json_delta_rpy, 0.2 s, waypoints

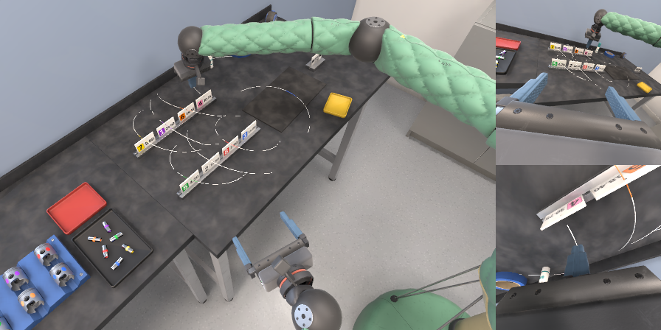R 996 -648 66, 21 -22 -95, 74 67 0, 0. L 690 -96 156, 56 -80 -21, -81 -59 7, 110. Camera 675 193 826, 9 -56 -82, -99 -14 -1

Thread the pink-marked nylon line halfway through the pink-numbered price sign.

{"right": {"position": {"x": -1.0, "y": 1.8, "z": -0.4}}, "left": {"position": {"x": 0.3, "y": 0.1, "z": -0.3}}}
